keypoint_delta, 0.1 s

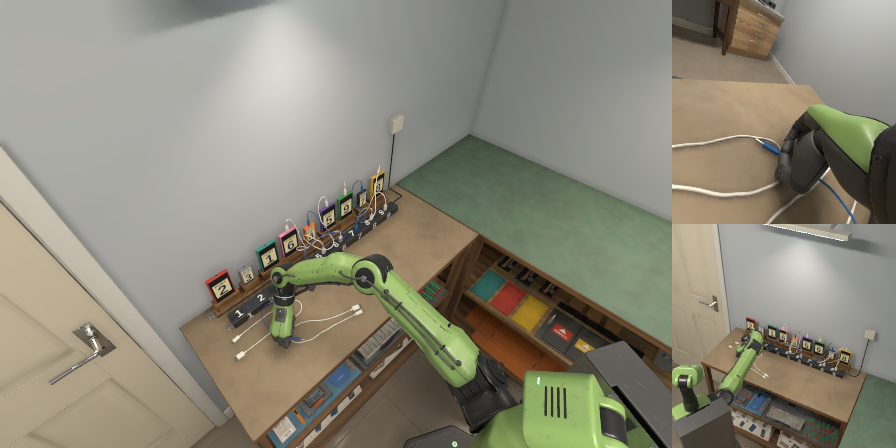R -174 1042 512, 3 100 0, -20 0 -98, 0, tips 18 37 106, 20 52 108, 6 44 73, -10 40 64. Base. Camera 1041, -2 72 70, 100 3 0

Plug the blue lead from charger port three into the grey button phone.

R500499500500500500500500500t501508496i501493496m500500497r500500499 B500500500
